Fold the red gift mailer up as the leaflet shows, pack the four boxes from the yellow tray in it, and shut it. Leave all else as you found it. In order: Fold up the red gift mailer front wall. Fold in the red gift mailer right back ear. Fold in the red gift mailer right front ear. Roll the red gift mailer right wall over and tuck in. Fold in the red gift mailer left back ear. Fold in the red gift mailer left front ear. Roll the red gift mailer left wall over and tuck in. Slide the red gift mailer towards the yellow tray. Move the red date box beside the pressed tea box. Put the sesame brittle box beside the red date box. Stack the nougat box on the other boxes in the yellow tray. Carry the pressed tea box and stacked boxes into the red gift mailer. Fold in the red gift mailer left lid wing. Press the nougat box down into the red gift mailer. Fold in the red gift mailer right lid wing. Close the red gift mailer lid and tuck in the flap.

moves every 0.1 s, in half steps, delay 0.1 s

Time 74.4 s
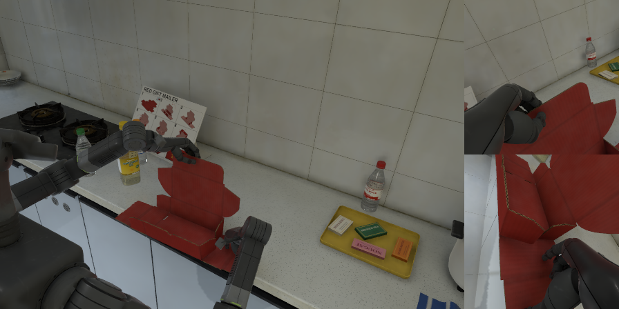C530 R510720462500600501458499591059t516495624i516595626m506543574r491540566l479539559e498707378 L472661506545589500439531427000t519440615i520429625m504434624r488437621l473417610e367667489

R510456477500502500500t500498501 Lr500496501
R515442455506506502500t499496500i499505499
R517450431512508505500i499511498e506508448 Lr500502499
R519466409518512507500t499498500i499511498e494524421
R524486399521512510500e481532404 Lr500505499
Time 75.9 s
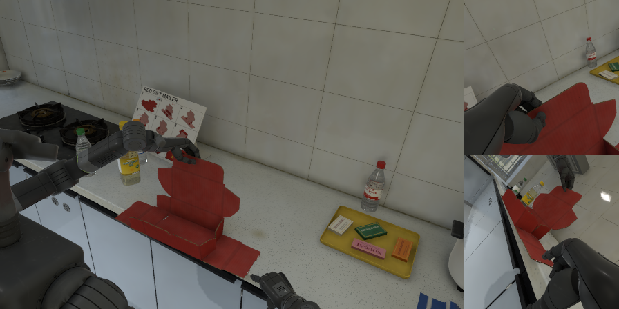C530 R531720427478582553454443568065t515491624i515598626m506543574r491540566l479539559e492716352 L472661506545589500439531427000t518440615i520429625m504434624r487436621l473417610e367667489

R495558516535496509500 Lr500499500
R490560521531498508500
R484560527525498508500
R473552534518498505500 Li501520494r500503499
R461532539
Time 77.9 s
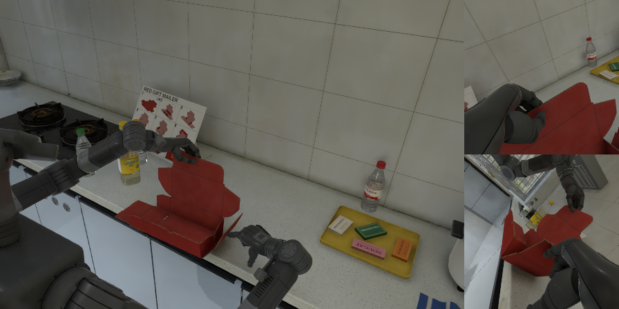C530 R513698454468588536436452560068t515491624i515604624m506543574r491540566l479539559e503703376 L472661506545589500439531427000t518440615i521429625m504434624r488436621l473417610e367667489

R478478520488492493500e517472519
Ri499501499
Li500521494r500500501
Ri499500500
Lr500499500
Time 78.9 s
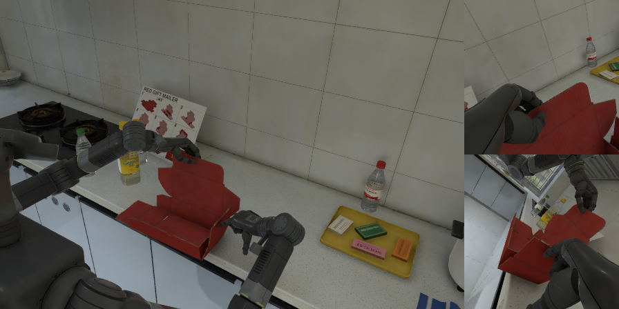C530 R509695457470591527431459560071t515489623i516603625m505547596r490538580l480536567e505699379 L472661506545589500439531427000t519440615i521429625m504434624r488436621l473417610e367667489

Rm500551519r498563531l491561531 Lr500501500
Ri503502500m500526503r500544506
Ri503505499m500510500r501520498l499525496 Lr500499501
Ri503505498r500508498l501510496
Ri502504499m500503500l500508496
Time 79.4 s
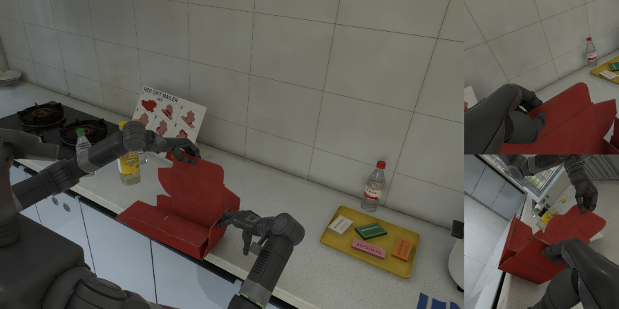C530 R509695457470591527431459560096t515488623i521604625m504605626r487604622l472598606e505699379 L472661506545589500439531427000t519440615i521429625m504434624r488436621l473417610e367667489

R494500506500498502500t500509502i500496501m500494500r500495500l500497501 Lr500499500
R483504515502492504500t500515502i499490501m500489500r500488500l500491504
R474506522504486506500t500515501i499486501m500489500r500488500l500493504
R472506522506486506500t500510500i500490500m500489500r500489500l500494502 Lr500501499
R474506522506486506500t500509499i500491499m500488499r500488500l500491502
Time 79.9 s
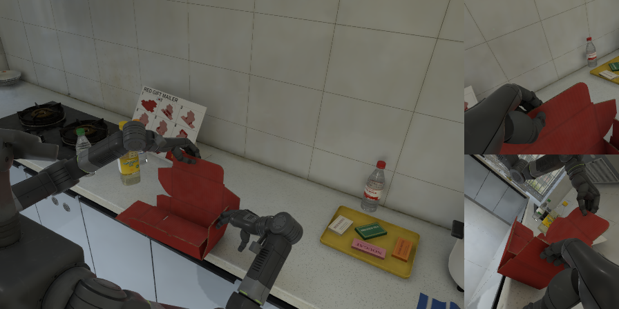C530 R507696460466590527430456556078t515501625i521594626m504595626r487596622l472594607e504699382 L472661506545589500439531427000t519440615i521429625m504434624r488435622l473417610e367667489

R474506520504488506500t500510500i500491500m500488500r500488500l500491501
R472506520504490506500t500505500i500491500m500495500r500495500l500498500e497496512 Lr500503499
R470506520505490508500t500504500i500495500m500495500r500495500e502496506
R470504520505490508500i500499500m500499500r500497500l500499499 Lr500501500
R470504522505492508500t501514498i500494499m500495499
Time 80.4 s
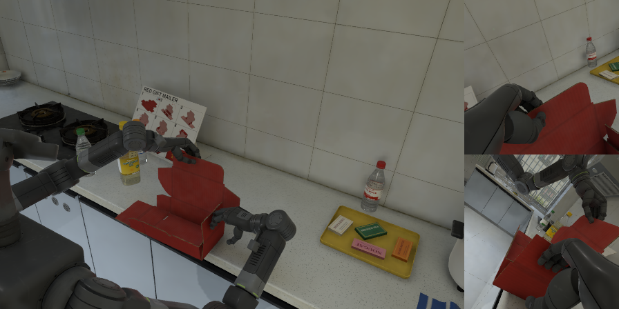C530 R499698466456586527427448545052t515513625i521580626m504581625r487581622l473585610e502699387 L472661506545589500439531427000t519440615i521429625m504434624r487437621l473417610e367667489

R470504522505492508500t501524496i500488498m500493499
R470506520504494506500t500498500i500501500m500500501 Lr500499500
R471508518502496504500i500507501m500504502
R473512514t499486502m500507502
R475518512i500508501m500506501 Lr500503499
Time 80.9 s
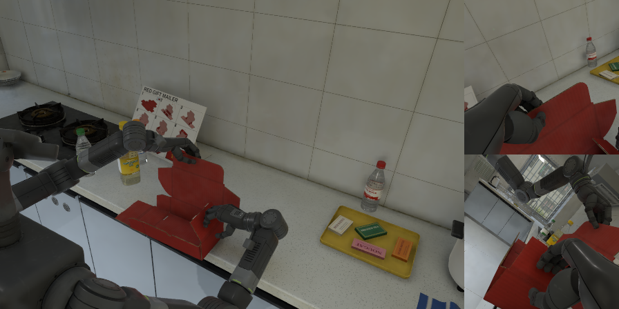C530 R492699471449582527428442539044t515517624i521576625m504577625r487579622l473582609e498701391 L472661506545589500439531427000t519440615i521429625m504434624r487436621l473417610e367667489

R477522510
R481522509498500496500i500501500m500505501
R483522507495500490500i500498500 Lr500500501
R487520507493500485500m500502500
R488520505489500481500
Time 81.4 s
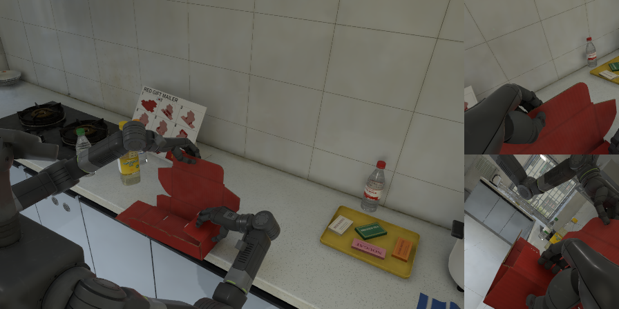C530 R488705473453584525426446540052t515514625i521580626m504582626r487579622l473582609e497703391 L472661506545589500439531427000t519440615i521429625m504434624r487437621l473417610e367667489

R490520503488500477500m500499500 Lr500498500
R492522503486500473500m500498500
R494520502488500477500i500499500m500497500
R498512500493502487500 Lr501503499
hold
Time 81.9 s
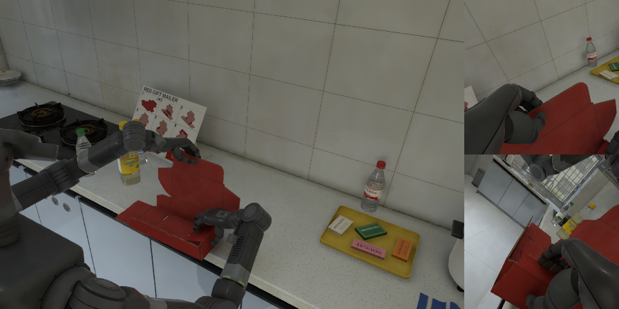C530 R487710474469594516418465544051t515514625i521580626m504581626r487579622l473582609e498701392 L472661506545589500439531427000t519440615i521429625m504434624r487435621l473417610e367667489

Rm500499500
R498500500m500498500 Lt494483487m501513494r500499500
hold
R498502500496500496500t500505500m500499500r500495500l500495500
R500504500493498487500t500506499i500497499m500498499r500494500l500493500 Lt494484488m500512495r500504499
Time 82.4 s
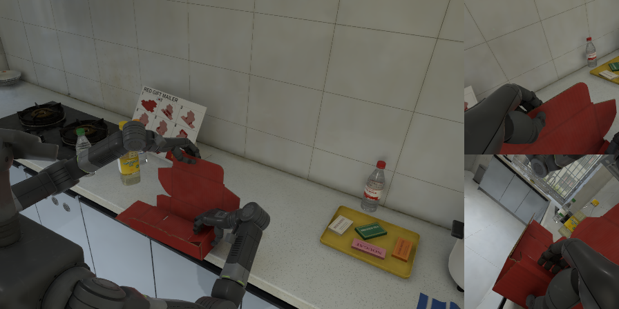C530 R487710474470594516418466545050t515514625i521579626m504579625r487579622l473582609e498701392 L472661506545589500439531427000t519440615i521429625m505433624r488436621l473417610e367667489

R500508500491498483500t501507499i500496499
R500510500491498483500t500507499i500495500m500497500r500499500l500497500 Lt495483487m501513495r500502500
R502510500491498485500m500497500r500499500l500498500 Lr500498501
R502510498493498485500i500496500m500497500r500498500
R504512498493498487500
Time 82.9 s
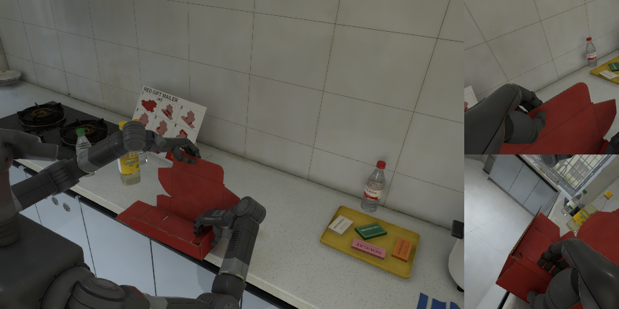C530 R487712474481598509413479545041t516520624i521576625m504577625r487575622l473575609e499698394 L472661506545589500439531427000t519440615i521429625m505433624r488436621l473417610e367667489

R506516496
R508518497494500494500 Lt494484488m500512495r500501499
R510520495 L500514502
R513520493496498496500
R515522491498498500500t500502500m500498500 Lr500503499
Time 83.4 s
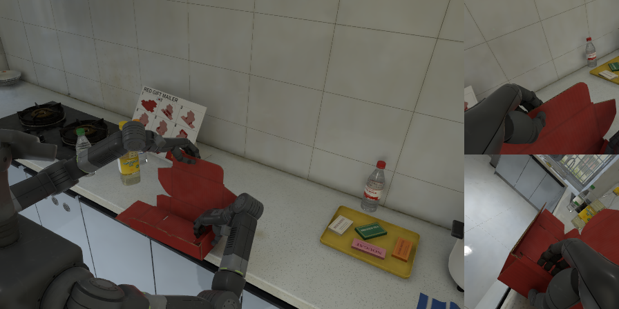C530 R488712473486599508412484544040t515522624i521577625m504578625r487575622l473574609e499697394 L472661506545589500439531427000t519440615i521429625m505433624r488436621l473417610e367667489

R517522491498500502500m500497500r500499500
R519522489498500504500 Lt494483487m500513495r500502500
R519522489500500506500r500498500 Lr500500501
R517522489r500498499
Rr500498499 Lr500497501
